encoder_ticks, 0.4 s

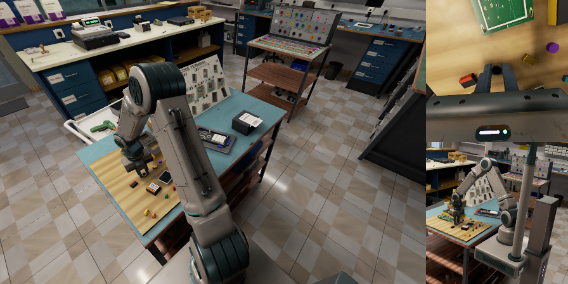R joints 18 38 20 110 -21 36 23, 543 -16 30, 0 0 -100, -13 -99 0, 19. Torso joints 550. Base. Camera -18 93 704, 51 -49 -70, -69 -72 0
2247,2484,2277,3294,1804,2455,2313,19,550,0,0,2048

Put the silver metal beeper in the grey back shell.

2288,2434,2291,3286,1840,2509,2289,16,550,0,0,2048
